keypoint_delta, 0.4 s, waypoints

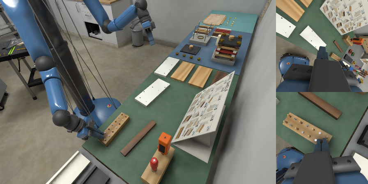R -248 692 389, 57 82 5, 9 0 -100, 6. L 62 418 855, 27 85 -46, -15 -43 -89, 0. Base. Camera 1557, -5 70 71, 100 7 0

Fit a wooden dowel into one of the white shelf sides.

R537469541500499494499499506 L501499499497500498499503507
